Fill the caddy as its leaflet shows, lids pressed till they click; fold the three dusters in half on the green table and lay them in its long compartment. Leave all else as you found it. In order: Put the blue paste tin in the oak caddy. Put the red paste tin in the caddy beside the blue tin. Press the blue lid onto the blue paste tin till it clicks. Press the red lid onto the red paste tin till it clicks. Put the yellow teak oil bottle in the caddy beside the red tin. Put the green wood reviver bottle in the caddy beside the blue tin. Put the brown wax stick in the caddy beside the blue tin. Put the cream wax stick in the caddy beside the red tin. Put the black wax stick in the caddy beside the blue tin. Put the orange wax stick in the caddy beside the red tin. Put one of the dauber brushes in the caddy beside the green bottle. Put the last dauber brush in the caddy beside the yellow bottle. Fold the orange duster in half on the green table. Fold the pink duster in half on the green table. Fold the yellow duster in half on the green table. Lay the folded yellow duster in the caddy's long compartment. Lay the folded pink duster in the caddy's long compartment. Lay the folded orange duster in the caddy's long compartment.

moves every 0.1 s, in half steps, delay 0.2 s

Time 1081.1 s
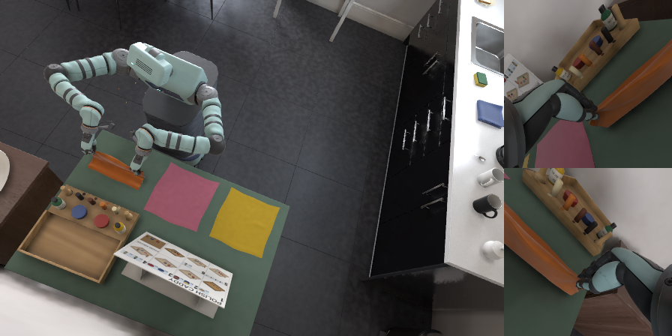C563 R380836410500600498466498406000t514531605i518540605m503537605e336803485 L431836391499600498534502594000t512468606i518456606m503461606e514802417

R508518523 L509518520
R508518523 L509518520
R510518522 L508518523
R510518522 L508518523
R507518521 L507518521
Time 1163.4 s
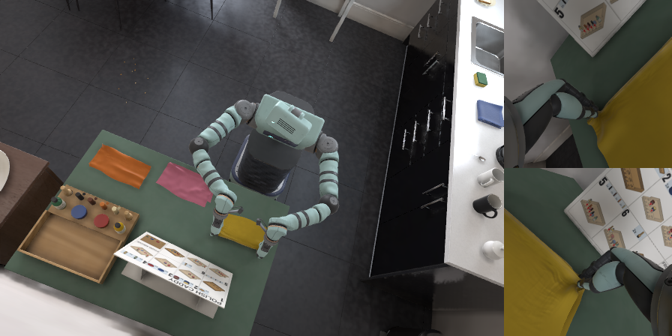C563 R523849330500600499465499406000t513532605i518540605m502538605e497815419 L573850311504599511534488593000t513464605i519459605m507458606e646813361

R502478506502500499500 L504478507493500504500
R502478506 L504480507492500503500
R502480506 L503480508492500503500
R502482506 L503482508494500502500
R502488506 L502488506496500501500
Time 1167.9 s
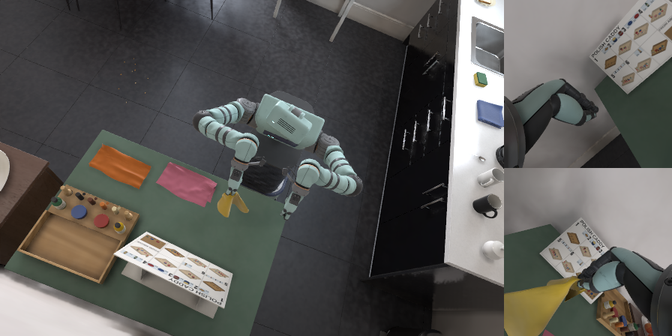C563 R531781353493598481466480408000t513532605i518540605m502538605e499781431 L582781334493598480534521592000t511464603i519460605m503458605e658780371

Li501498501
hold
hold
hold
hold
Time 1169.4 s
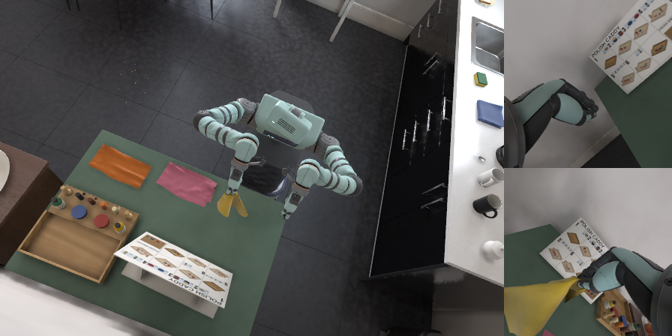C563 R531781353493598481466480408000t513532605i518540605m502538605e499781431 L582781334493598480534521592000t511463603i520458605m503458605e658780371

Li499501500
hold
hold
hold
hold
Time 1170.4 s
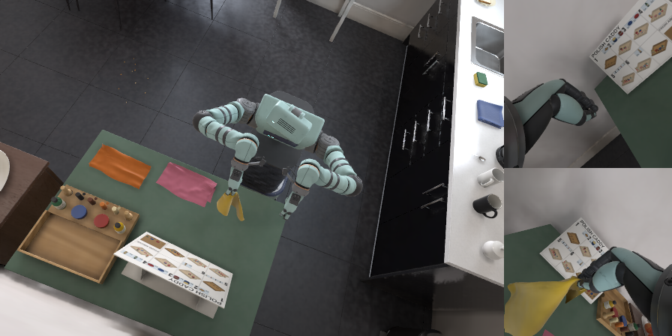C563 R531781353493598481466480408000t513532605i518540605m502538605e499781431 L582781334493598480534521592000t511463603i519458605m503458605e658780371

hold
hold
hold
hold
hold
hold
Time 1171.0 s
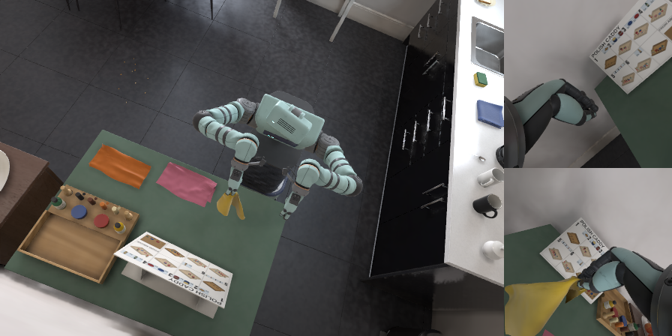C563 R531781353493598481466480408000t513532605i518540605m502538605e499781431 L582781334493598480534521592000t511463603i519458605m503458605e658780371

hold
hold
hold
hold
hold
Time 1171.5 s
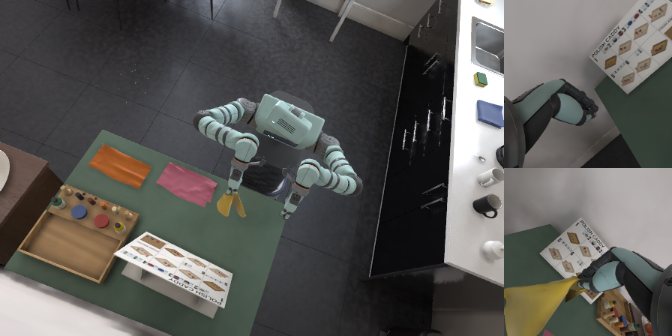C563 R531781353493598481466480408000t513532605i518540605m502538605e499781431 L582781334493598480534521592000t511463603i519458605m503458605e658780371

Li499502500
hold
hold
hold
hold
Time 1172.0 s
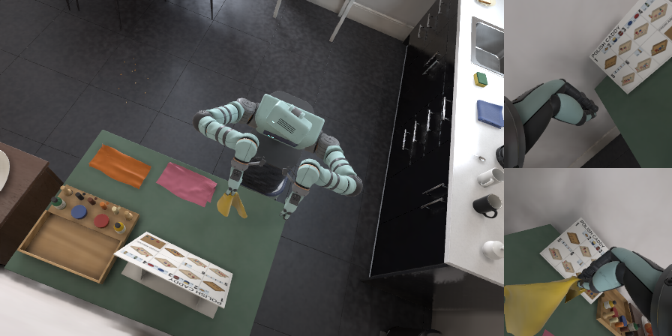C563 R531781353493598481466480408000t513532605i518540605m502538605e499781431 L582781334493598480534521592000t511463603i519458605m503458605e658780371

hold
hold
Lm499501500
hold
Lt500499499
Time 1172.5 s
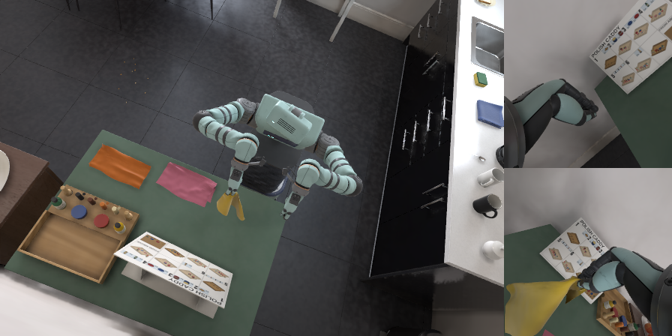C563 R531781353493598481466480408000t513532605i518540605m502538605e499781431 L582781334493598480534521592000t511463603i519459605m503458605e658780371

Lt500499499
hold
L499500503503502501500t500504501i500497501m500496501
L496504499505504502500t499517502i501484502m499484502
L490512497510508505500t500527501i501476501m500475501
L485518494518512509500t500524500m501481499
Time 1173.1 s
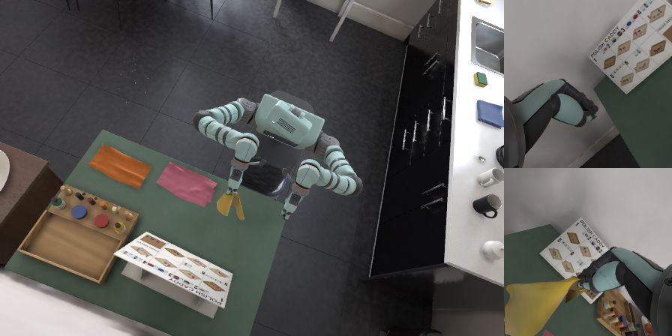C563 R531781353493598481466480408000t513532605i518540605m502538605e499781431 L581781334492598481535520591000t511464603i519458605m502458606e658780371

L482522491520516510500t501515499i499485498m502486498
L482524491520516510500t501506500i499491498
L480524492520516510500
L481522494520516510500t501500500i499498499
L482522491520514510500t501499500
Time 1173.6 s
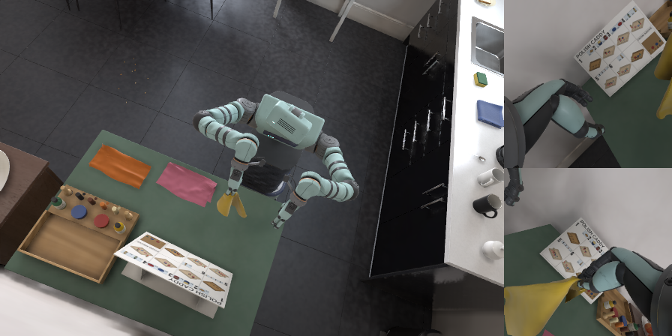C563 R531781353493598481466480408000t513532605i518540605m502538605e499781431 L576788332483599500546508589047t511492604i519432606m504432605e656785368

L480524492520514510500
L481524494520516510500
L482524491518516511500t501499501
L480524492519514513500
L480526492520514510500
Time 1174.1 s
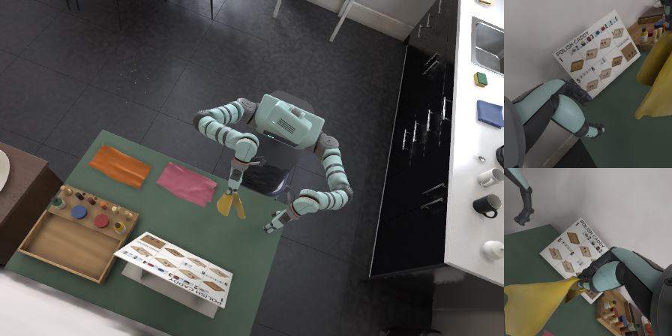C563 R531781353493598481466480408000t513532605i518540605m502538605e499781431 L570795330476594523558495581047t512491604i518431605m504431605e652792365

L480524492520516510500
L481524494520516510500
L481524494520514510500
L481524494520514510500
L482526496520516510500
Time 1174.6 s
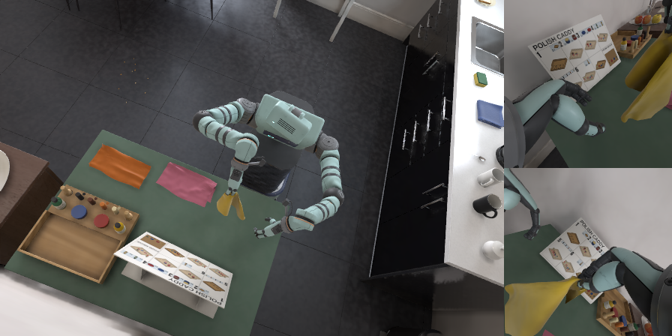C563 R531781353493598481466480408000t513532605i518540605m502538605e499781431 L564802328472585545571486569046t513490605i518431605m504431605e645799363

L480524498520516510500
L480524503518514509500
L480526509515512507500
L477532519510506505500
L472536531503502501500
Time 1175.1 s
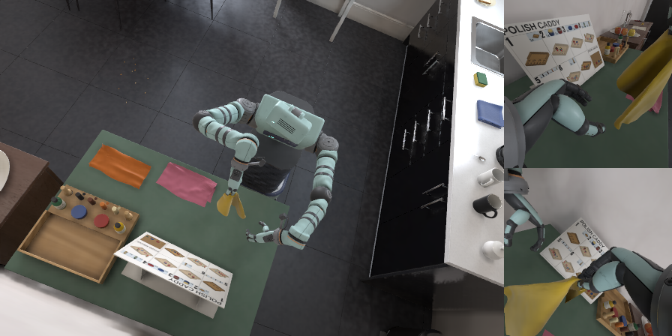C563 R531781353493598481466480408000t513532605i518540605m502538605e499780431 L558810327473571564581481555046t513490605i518431605m504431605e632802365

L476534536
L483528536
L486518528
L491510518
L498504511
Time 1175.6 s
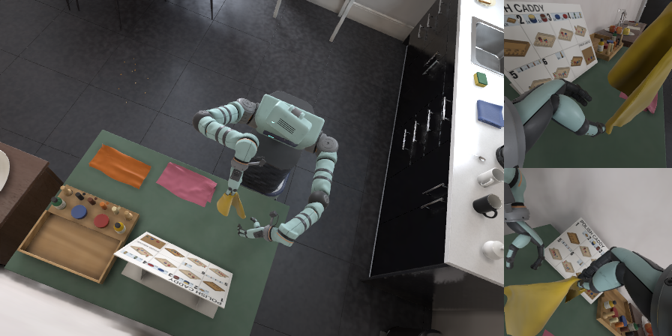C563 R531781353493598481466480408000t513532605i518540605m502538605e499780431 L551819334474570567583481553046t513490605i518431605m504431605e633811363

hold
hold
hold
L502500506
L501502510
L502508518
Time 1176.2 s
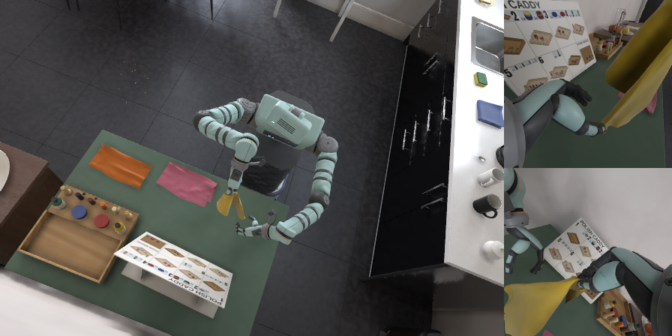C563 R531781353493598481466480408000t513532605i518540605m502538605e499780431 L550820336473569567583481553046t513490605i518431605m504431605e634813363

L502512525e517514494
L503514527e517514494
L503514527
L502512525
L503510520
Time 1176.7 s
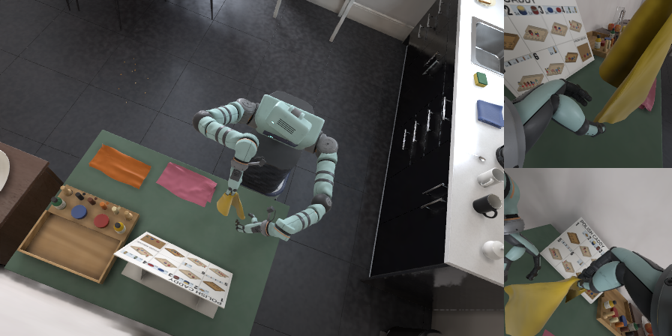C563 R531781353493598481466480408000t513532605i518540605m502538605e499781431 L550823340473570567583481553046t513490605i518431605m504431605e639816361

L501506516
L501504510
L502500506
hold
hold
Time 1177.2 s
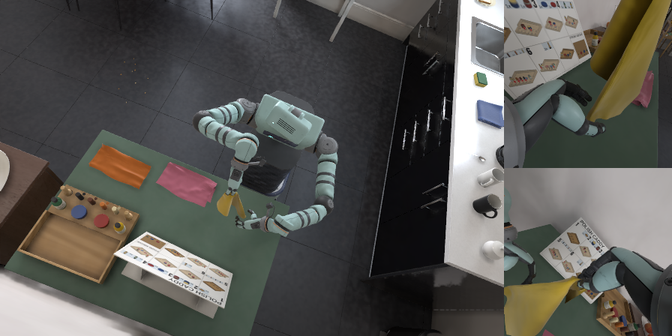C563 R531781353493598481466480408000t513532605i518540605m502538605e499781431 L550827345473570567583481553046t513490605i518431605m504431605e642820361

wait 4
Lt500499500i500501500m500501500
Lt500495500i500505500m500505500
hold
Li500505500m500505500
Lt500496500i500505500m500505500
Lt500495500i500505500m500505500
Li500505500m500505500
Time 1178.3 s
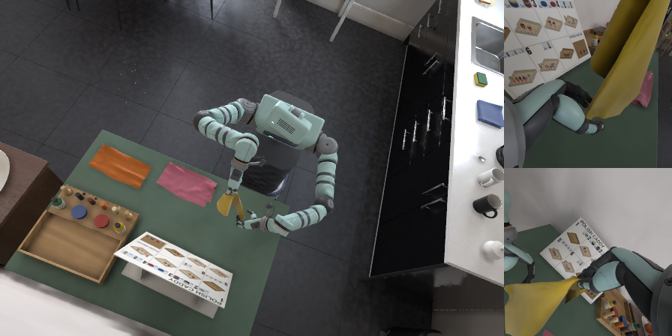C563 R531781353493598481466480408000t513532605i518540605m502538605e499781431 L551827345473569567583481553037t513486605i518436605m504436605e642820361

Lt500495500i500504500m500505500
Lt500495500i500504500m500505500
Lt500494500i500504500m500505500
Lt500494500i500505500m500505500
Lt500495500i500505500m500505500
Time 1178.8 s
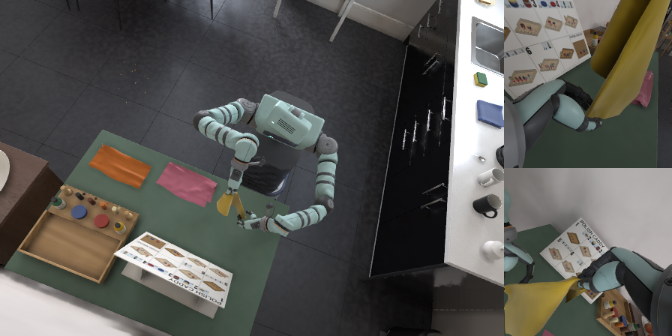C563 R531781353493598481466480408000t513532605i518540605m502538605e499781431 L551827345473569567583481553024t513480605i518443605m504444605e642820361

Lt500494500i500505500m500505500
Lt500494500i500505500m500505500
Lt500494500i500505500m500505500
Lt499494500i500505500m500505500
Lt499494500i500505500m500505500
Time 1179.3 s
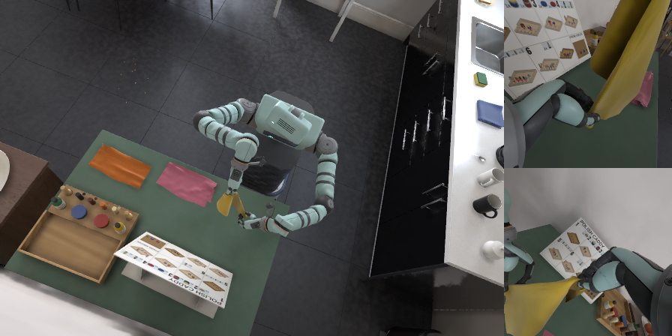C563 R531781353493598481466480408000t513532605i518540605m502538605e499781431 L551827345473569567583481553010t513472605i518449605m504450605e642820361

Lt500493500i500505500m500506500
Lt500492499i500506499m500506499
Lt500493499i500507498m500507499
Lt501486496m500505497
Lt502475491i498513495m500508495
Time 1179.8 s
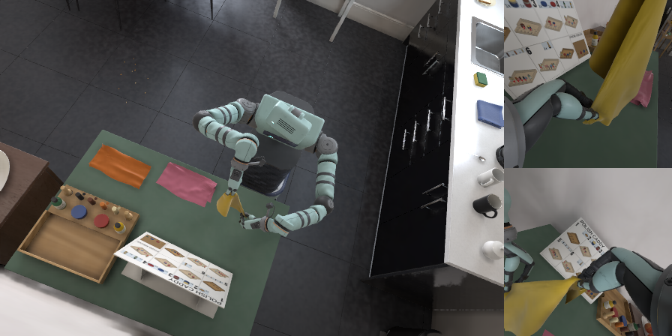C563 R531781353493598481466480408000t513532605i518540605m502538605e499781431 L551827345473569567583481553000t513467606i518455606m504456607e642820361

Lt504466485i497520491m501511493
Lt504465484i497521490m501512493
Lt504466484
hold
hold
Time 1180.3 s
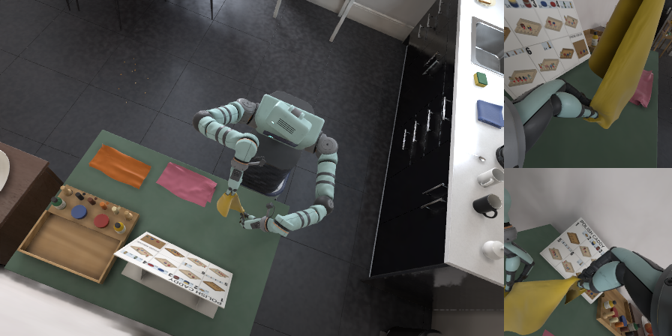C563 R531781353493598481466480408000t513532605i518540605m502538605e499781431 L551827345473569567583481553000t513465606i518455606m503457607e642820361

hold
hold
hold
hold
hold
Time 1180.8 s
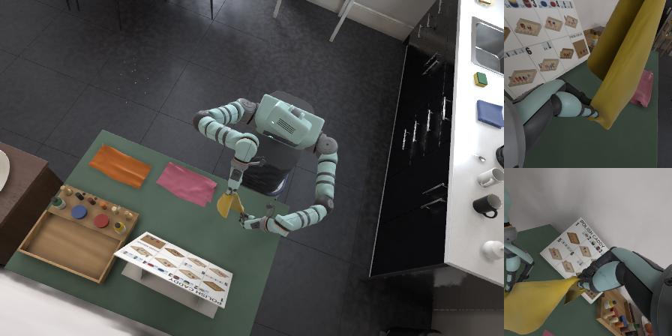C563 R531781353493598481466480408000t513532605i518540605m502538605e499781431 L551827345473569567583481553000t514465606i519455606m507456607e642820361

hold
hold
hold
hold
hold
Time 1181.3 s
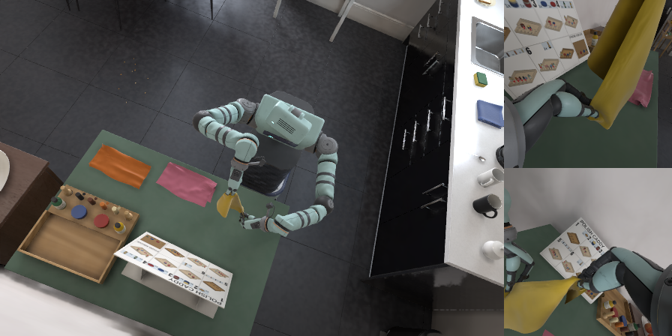C563 R531781353493598481466480408000t513532605i518541605m502538605e499781431 L551827345473569567583481553000t514465606i519455606m507456607e642820361

hold
hold
L504494501497498499500
L511490501495496498500
L520482497490492495500
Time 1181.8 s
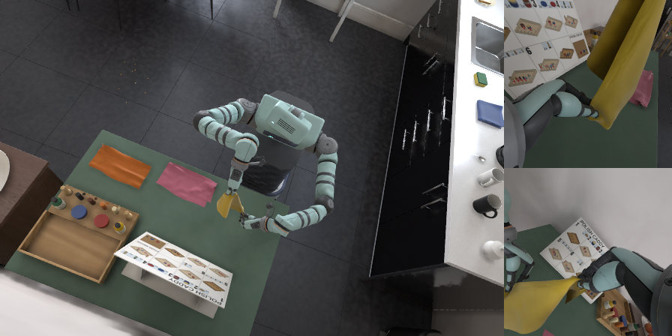C563 R531781353493598481466480408000t513532605i518541605m502538605e499781431 L551827345473570567583481553000t514465606i519455606m507456607e642820361

L530478494485488493500
L533476493483486493500
L532474495485488493500
L530472494484488491500
L530472494482488491500
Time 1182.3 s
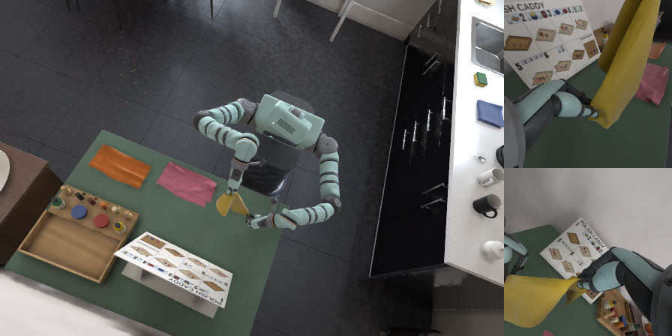C563 R531781353493598481466480408000t513532605i518541605m502538605e499781431 L556823343471578556577483562000t514465606i519455606m507456607e649815360

L528470495482488491500
L528468495485488493500
L526464495485488493500
L526464495482488491500
L526462495482486491500
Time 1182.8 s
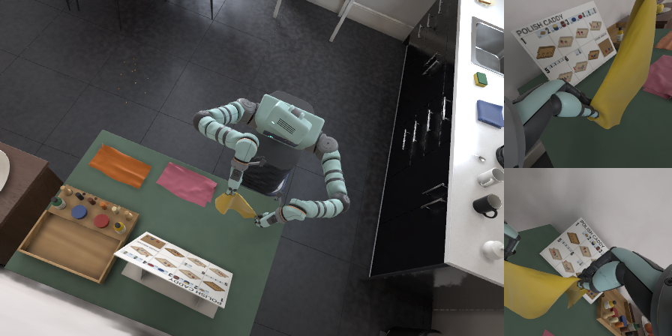C563 R531781353493598481466480408000t513532605i518541605m502538605e499781431 L565816340472588538566489574000t514465606i519455606m507456607e656808361

L524460496482486491500
L522460497482488491500
L521460499484488491500
L518460498484488491500
L516458499483488493500
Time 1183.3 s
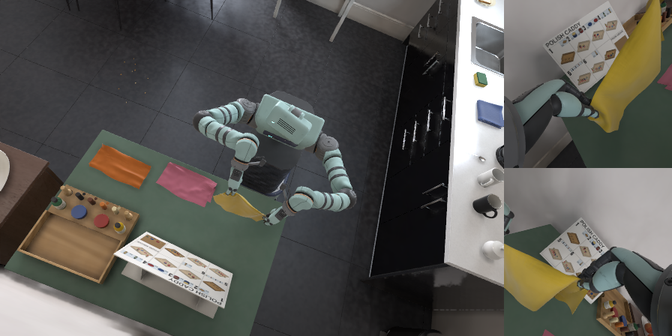C563 R531781353493598481466480408000t513532605i518541605m502538605e499781431 L571806338476595520556497583000t514465606i519455606m507456607e660798363

L515456499483486493500
L515456499482486491500
L513456500482488491500
L511456501482488491500
L509454501482488491500
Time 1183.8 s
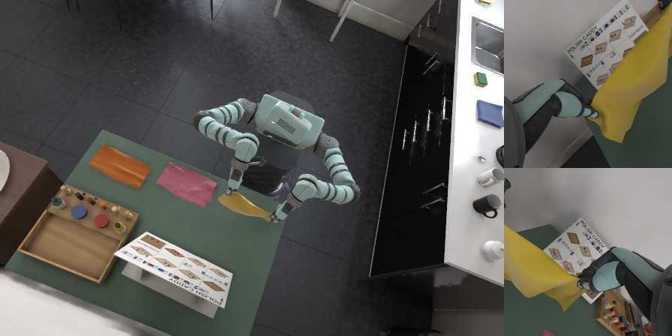C563 R531781353493598481466480408000t513532605i518541605m502538605e499781431 L576796336482598503546506589000t514465606i519455606m507456607e660789366

L509454501483488493500
L507460502485488493500
L507466502487490494500
L505474502490492495500
L503484503
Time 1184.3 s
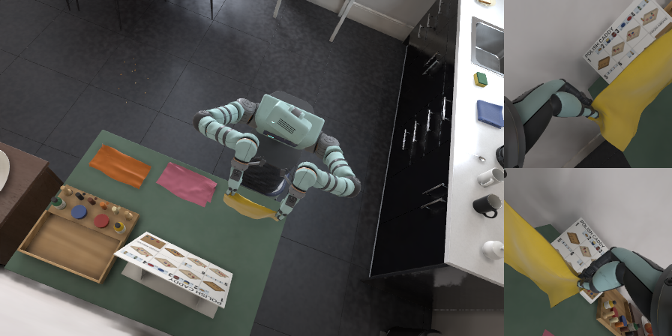C563 R531781353493598481466480408000t513532605i518541605m502538605e499781431 L578784335491598485536517592000t514465606i519455606m507456607e656781370

L503490503497498499500
hold
hold
hold
hold
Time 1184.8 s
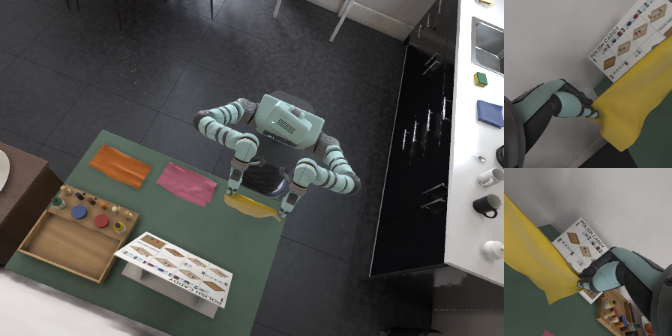C563 R531781353493598481466480408000t513532605i518541605m502538605e499781431 L579781335493598481534520592000t514465606i519455606m507456607e655779372

hold
hold
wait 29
B500499500
B502495500
B504490500
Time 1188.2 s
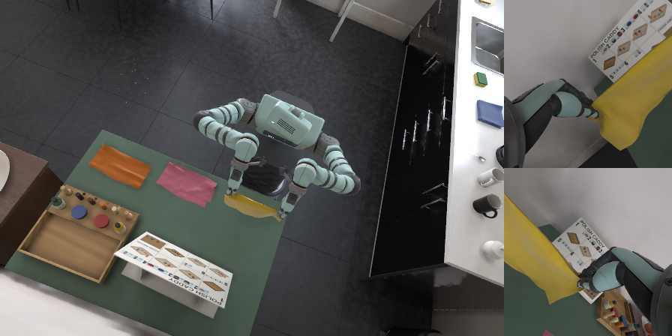C563 R531781353493598481466480408000t513532605i518541605m502538605e499781431 L579781335493598481534520592000t514465606i519455606m507456607e655779372

B506484501
B508477501
B510471501
B512465501
B514460501
